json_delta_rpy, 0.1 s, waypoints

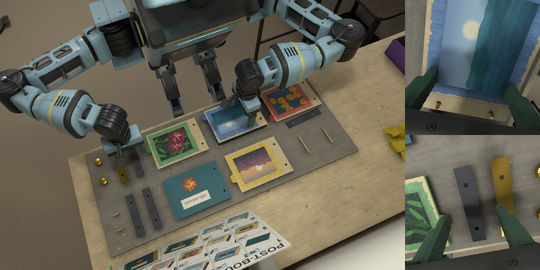R 388 -347 68, 2 0 -100, 1 -100 0, 64. L 385 57 45, 0 0 -100, -100 0 0, 91. Base. Camera 847 -250 954, -43 14 -89, 39 92 -4

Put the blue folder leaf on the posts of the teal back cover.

{"right": {"position": {"x": 0.0, "y": 0.2, "z": 0.4}}, "left": {"position": {"x": -0.1, "y": 0.1, "z": -17.8}, "rotation": {"roll": -0.3, "pitch": -0.2, "yaw": -0.6}, "grip": 0.74}, "base": {"forward": 0.0, "left": 0.5, "turn_left": 0.0}}
